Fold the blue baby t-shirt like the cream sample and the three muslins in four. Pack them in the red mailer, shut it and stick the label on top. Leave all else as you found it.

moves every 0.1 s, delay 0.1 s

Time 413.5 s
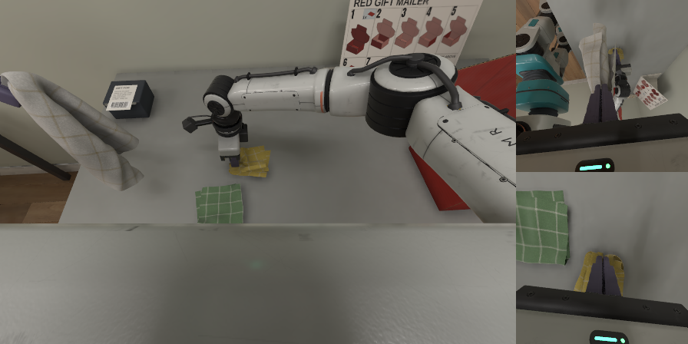C562 R481640331499600501494499600002e547549303 L419551306571571503495500600002e361531235 E500562

hold
hold
R501503499499500500497
hold
R500503500500500500514
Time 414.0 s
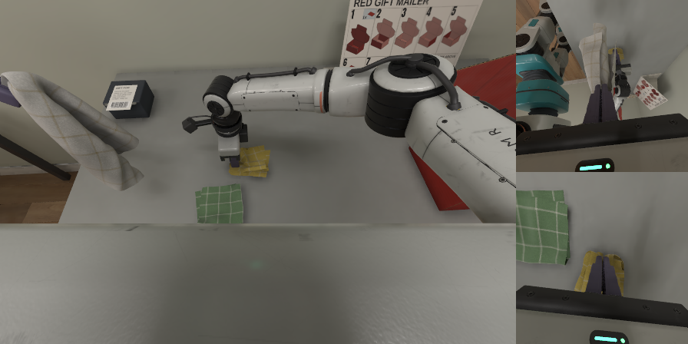C562 R481640331500600500494500600003e547549303 L419551306571571503495500600002e361531235 E500562

hold
hold
R501503499
R501503499500500500509
hold
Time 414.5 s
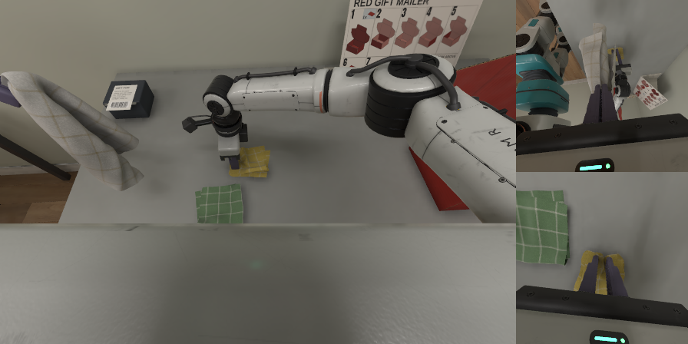C562 R481640331500600501494499600025e547549303 L419551306571571503495500600002e361531235 E500562

hold
hold
R501503499500500500509
hold
hold
hold
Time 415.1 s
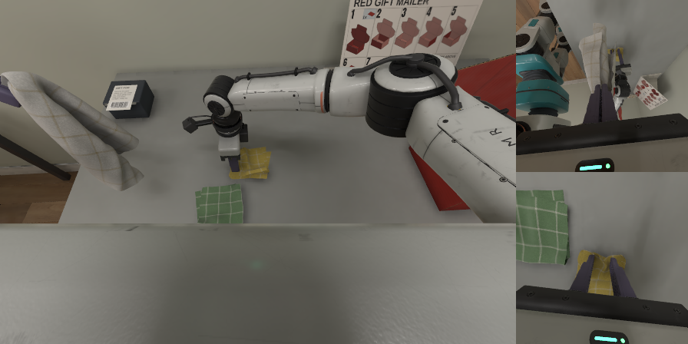C562 R481640331500600501494499600034e547549303 L419551306571571503495500600002e361531235 E500562

R500503499499501500509
hold
R500503499500500500500
hold
R501503499500500500509
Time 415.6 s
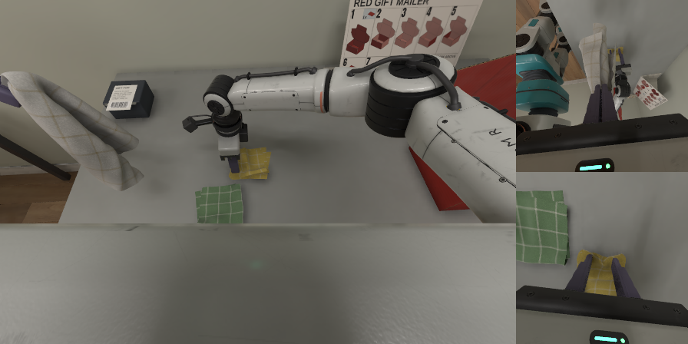C562 R481640331499600501494499600042e547549303 L419551306571571503495500600002e361531235 E500562

hold
hold
hold
R500504499500500500509
hold
hold
